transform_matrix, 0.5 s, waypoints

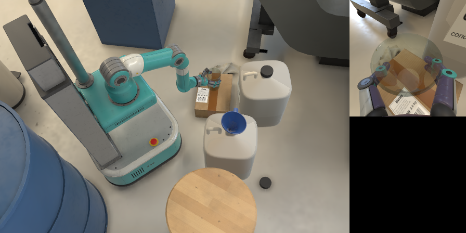R 561 -6 212, 87 -1 -50, -1 -100 0, 67, tips 0 -42 122, 10 38 123, -10 40 123. Camera -82 -907 1857, 17 44 -88, 83 -54 -11
matrix: 0.501 -0.012 0.865 0.561 -0.005 -1.000 -0.011 -0.006 0.865 0.001 -0.501 0.212; gripper: 0.067; thumb: 0.000 -0.042 0.122; index: 0.010 0.038 0.123; middle: -0.010 0.040 0.123

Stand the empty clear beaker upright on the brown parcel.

matrix: 0.502 -0.012 0.865 0.561 -0.005 -1.000 -0.011 -0.006 0.865 0.001 -0.502 0.194; gripper: 0.052; thumb: 0.000 -0.015 0.118; index: 0.010 0.014 0.119; middle: -0.010 0.015 0.119
